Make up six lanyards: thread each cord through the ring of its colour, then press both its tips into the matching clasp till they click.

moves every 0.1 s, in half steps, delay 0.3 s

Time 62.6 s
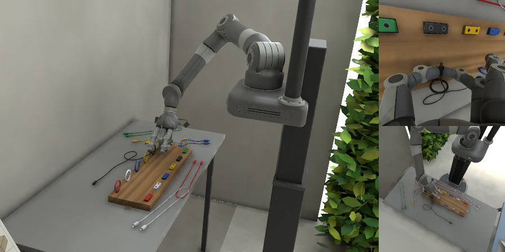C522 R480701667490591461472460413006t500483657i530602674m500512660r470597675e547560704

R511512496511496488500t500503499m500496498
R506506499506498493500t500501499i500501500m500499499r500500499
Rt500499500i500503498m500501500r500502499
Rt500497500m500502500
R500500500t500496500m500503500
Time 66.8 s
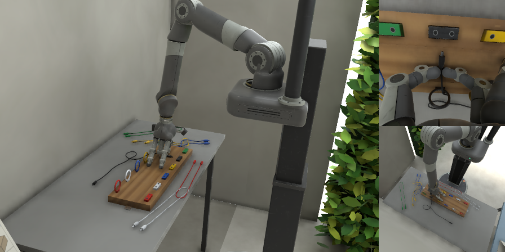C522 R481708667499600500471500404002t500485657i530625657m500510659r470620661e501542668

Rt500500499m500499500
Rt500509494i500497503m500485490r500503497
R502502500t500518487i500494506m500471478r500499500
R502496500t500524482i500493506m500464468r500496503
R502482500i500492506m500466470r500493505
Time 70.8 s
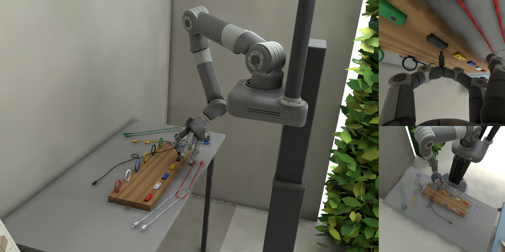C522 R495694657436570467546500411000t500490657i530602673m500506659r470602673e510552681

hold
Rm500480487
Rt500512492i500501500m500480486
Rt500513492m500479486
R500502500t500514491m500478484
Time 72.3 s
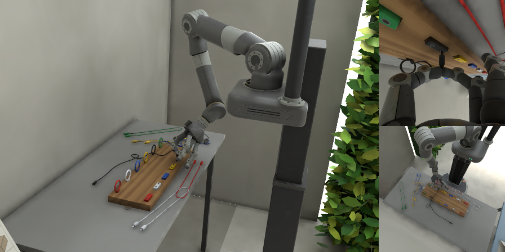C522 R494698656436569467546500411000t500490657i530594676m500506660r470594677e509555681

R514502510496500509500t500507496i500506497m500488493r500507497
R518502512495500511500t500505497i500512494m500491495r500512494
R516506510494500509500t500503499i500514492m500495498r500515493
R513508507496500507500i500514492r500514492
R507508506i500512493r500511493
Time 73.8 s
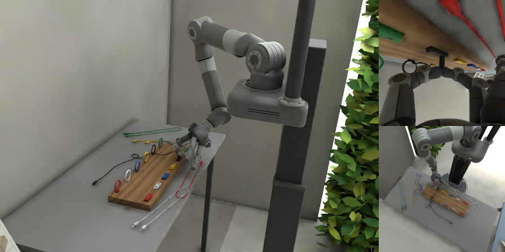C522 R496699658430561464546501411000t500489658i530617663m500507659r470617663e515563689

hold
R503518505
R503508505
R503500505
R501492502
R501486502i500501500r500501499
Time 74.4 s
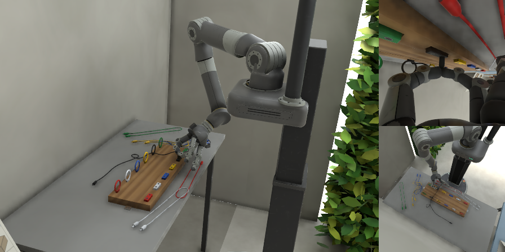C522 R496700658430561464547501412000t500488657i530617663m500507658r470617663e515563688

Rm500493497
Rt500504497i500499501m500493496r500499501
Rt500505496m500492495r500497502
R498500500t500506496i500498502m500491494r500495504
Rt500505497i500496503m500493496r500495503
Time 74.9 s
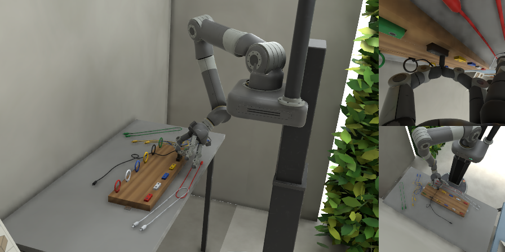C522 R497698658430562464546501411000t500488659i530619662m500507661r470618663e516561688

Rt500504498i500497502r500498502
Ri500499500m500494497
Ri500501499r500501499
R502504499498500500500t500502498i500503498m500497497r500502498
R502508499t500496499i500506495m500504499r500507494
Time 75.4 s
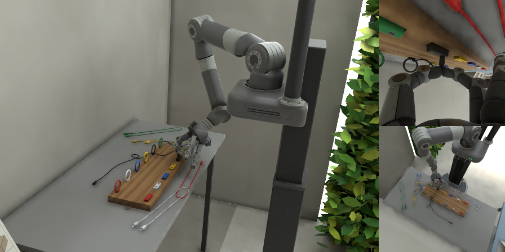C522 R496698658430562464546501411000t500488659i530615665m500507661r470613666e516561688

Rt500491500i500509493m500511500r500511492
R500504500t500491500m500511500r500509493
R500502500t500493500i500505496m500509500
R500500500m500504500r500502498
R502494500
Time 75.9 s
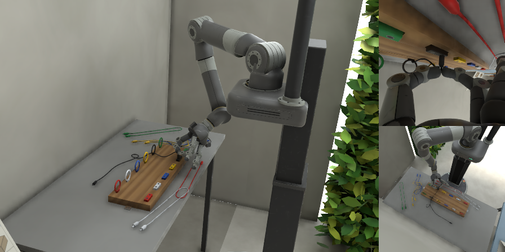C522 R497699658430561463546500411003t500485658i530620661m500511660r470619661e516562689

R505490503
R509484504
R509478504
R500480500501500496500
R487486493504500491500
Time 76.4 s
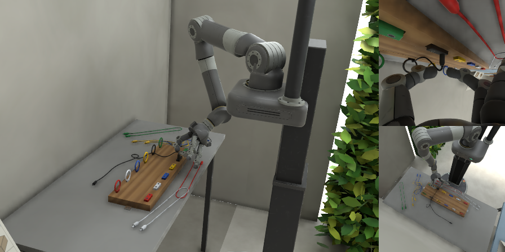C522 R497698658430561463546500411017t500478658i530625657m500519660r470624657e516561689

R467482482511502480500
R449476474516506469500
R438474467517512463500
R435478462517520461500
R440484465513532462500
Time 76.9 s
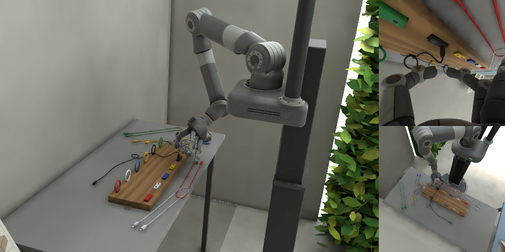C522 R496693658433566465546499411018t500478658i530625657m500519660r470625657e511551682

R446490469510542465500
R449494472508546467500
R449496472505550468500
R451496472501552469500
R451498474499550469500
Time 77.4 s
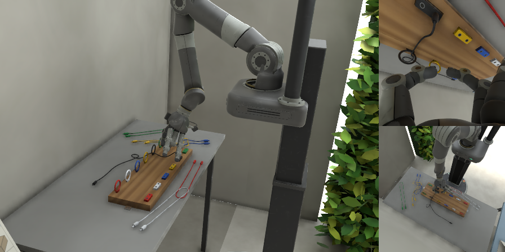C522 R479688649458590489522499403018t500478658i530625657m500519660r470625657e497528648

R450498476497550470500
R451498474492550471500
R451498472491552475500
R451500474492554482500
R447500471492554490500
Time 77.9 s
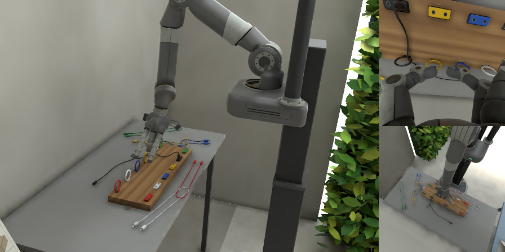C522 R466688642484599504474499403018t500478658i530625657m500519660r470625657e495522632

R447502471495556495500
R447502473499556498500
R447502471500556500500
R445502471500558500500
R445504473500558500500
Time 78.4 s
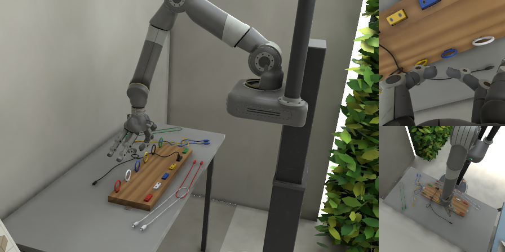C522 R452687634500600500429500430018t500478658i530625657m500519660r470625657e491528630

R445508473500556502500
R445508471500556502500
R447512471500556500500
R445518471500552500500
R443530470500542500500
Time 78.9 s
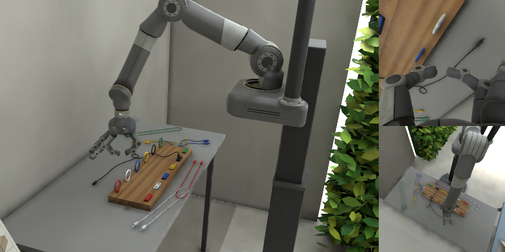C522 R437689626500600499402500479018t500478658i530625657m500519660r470625657e486534618

R444542468501532502500
R449548472501520502500
R457550475500510502500
R471538485
R485524492
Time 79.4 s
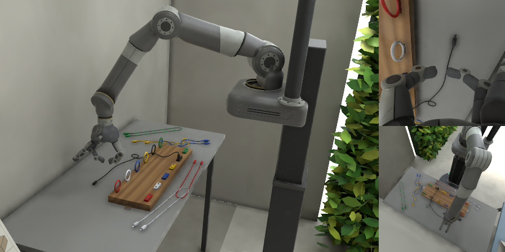C522 R423694618501600499402501521018t500478658i530625657m500519660r470625657e481549606

R493510496
hold
hold
hold
hold
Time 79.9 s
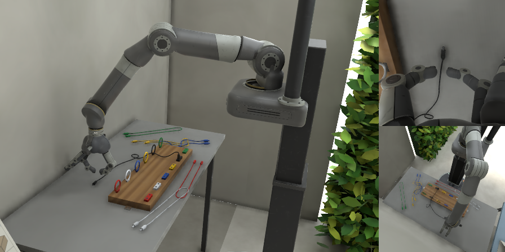C522 R414705613501600499404501529018t500478658i530625657m500519660r470625657e478561604

hold
R500500502
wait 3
R502510500
R500522500
R500532500502498499500
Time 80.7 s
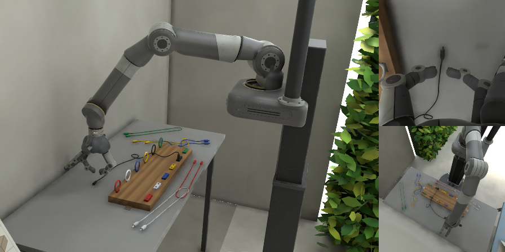C522 R414705613500600499404500528018t500478658i530625657m500519660r470625657e478561604

R500538500
R500534498
R500524500t500506500m500496500
R500514500t500507500m500495500
R500510500m500495500
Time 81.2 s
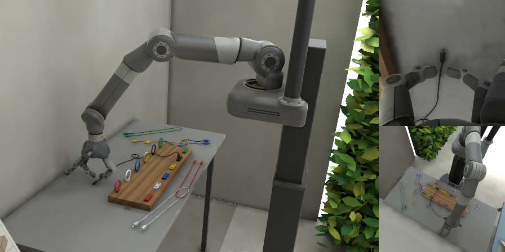C522 R414711613501600500404501528018t500478658i530625657m500519660r470625657e477567604

Rt500504500m500495500
Rt500503500m500495500
Rt500503500
Rt500503500m500496500
Rt500503500m500496500
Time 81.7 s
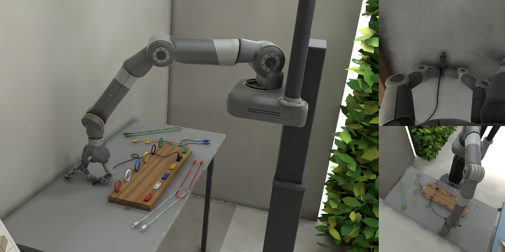C522 R414715613501600500404500528006t500485658i530625657m500514660r470625657e477571604

Rt500504501m500496501
Rt500504500m500496500
Rt500504500m500495500
R502506500t500504497m500493496r500499501
Rt500513491i500497503m500478485r500494505
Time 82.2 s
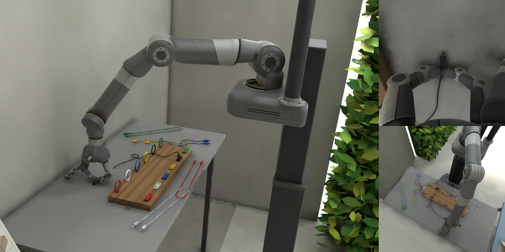C522 R414715613501600500404500528000t500487658i530625657m500509660r470625657e477571604

R502502500t500522483i500493506m500467472r500493506
R502492500t500524482i500491508m500464468r500492506
R502476500t500522483i500492507m500466471r500492506
R502462500t500519486i500492506m500469476r500492506
R500448500t500516489i500490507m500473481r500492505
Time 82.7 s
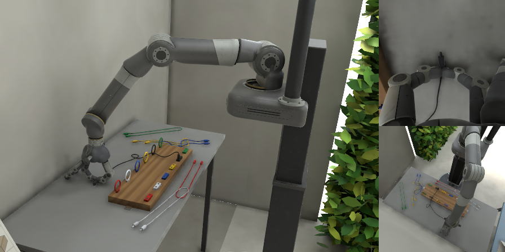C522 R414715613501600500404500528000t500489657i530622659m500508659r470621660e477571604

R500444500t500513491m500477485r500492505
R498452500t500512492i500492505m500479486r500492505
R500470500i500493504r500492505
R502486500r500492505
Ri500496502r500491504
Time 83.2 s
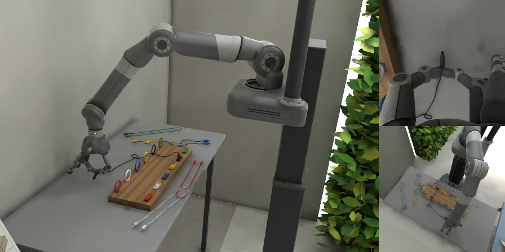C522 R414704613500600500404500528000t500490658i530609669m500508660r470609668e478560604

Ri500497502r500492504
Ri500497501
R500498502500498500500
R501490504e504490493
R504478509502496500500i500497501e504482493
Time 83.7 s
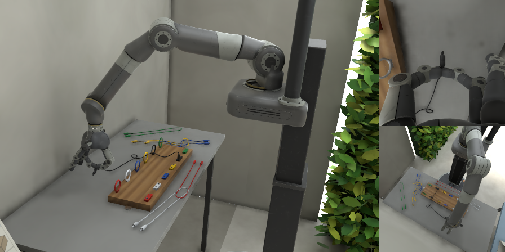C522 R414699613501600500404501527000t500490658i530602674m500508660r470597675e479557603

R511460523504486499500i500496502
R518446537509476498500i500496502
R524438555513462499500t500514491m500477485
R529442567517452498500t500516489m500474481
R535456580519448498500t500518487m500471477
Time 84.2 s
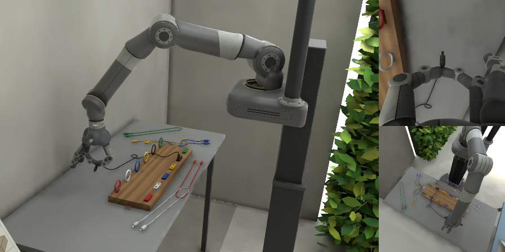C522 R415695616501600502402500522000t500490658i530597675m500508660r470594676e480552603

R539472589518446500500t500521485m500468474
R542484594518446504500t500523483m500465470
R542490594519446507500t500524482m500464468
R543494595519446507500t500524481
R546498593517444508500
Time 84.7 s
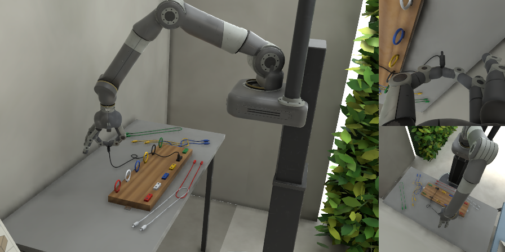C522 R422682633497599515402500483000t500490658i530595676m500508660r470594676e485536607

R553500589514444511500m500463468
R560500584513446513500
R571500572513446515500
R578498560510446517500
R589500542508446516500
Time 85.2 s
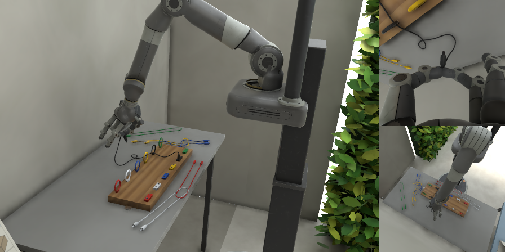C522 R436680662476594524428500430000t500490658i530595676m500508660r470594677e490527620

R595502523506444518500e516506574
R600502503504444517500
R599502489502446519500
R598508478499446520500
R595516471497444520500
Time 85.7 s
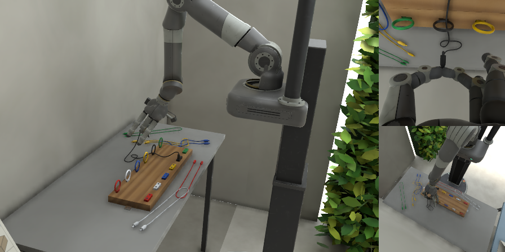C522 R458680676452587514474501404000t500490658i530595676m500508660r470594677e495525638

R588528474496446518500
R582542476494450515500
R564550480495462513500
R546550486496472509500
R527538492497484505500
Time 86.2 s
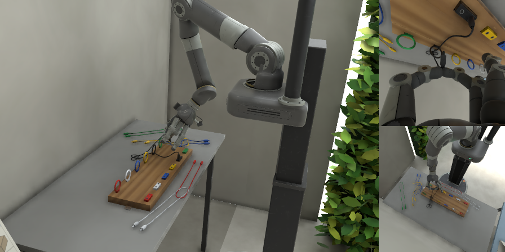C522 R485683669438577484525500403000t500490658i530595676m500508660r470594677e499537661

R513524497
R504512499
hold
hold
hold
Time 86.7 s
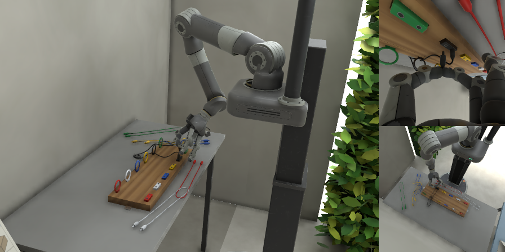C522 R497693665438571467546500411000t500490658i530595676m500508660r470594677e502554673

hold
hold
hold
hold
hold
